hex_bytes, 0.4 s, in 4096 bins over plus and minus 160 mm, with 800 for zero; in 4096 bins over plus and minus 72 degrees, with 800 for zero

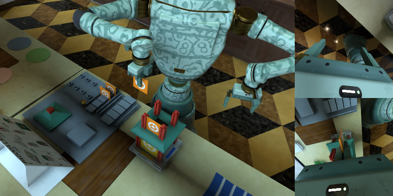R 2 684 700, 0 100 1, 60 -1 80, 3. L 450 791 675, 0 100 1, -97 -1 23, 110. Base. Camera 1009, 3 74 67, 100 -5 0

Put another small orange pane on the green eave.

39F8326CE800800800FFF800800800800800800000800800800
